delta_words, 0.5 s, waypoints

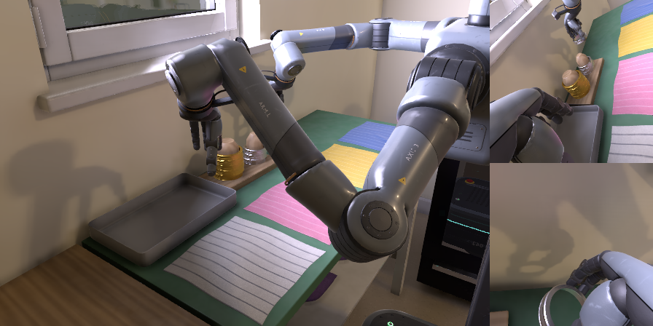R 72 422 1247, -5 100 2, -21 -3 98, 66, tips 17 6 123, 27 87 125, 6 88 125, -14 43 56. L -76 339 747, 0 100 1, 5 1 -100, 96, tips 17 13 122, 29 -106 123, 6 -107 125, -18 -107 121. Base. Camera 1344, -1 43 90, 100 3 0

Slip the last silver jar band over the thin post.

R left 39 up 6 near 72 tipnear 1 ccw 34 close 15t501512500i499493500m500494500r500500500 L right 0 B500500500
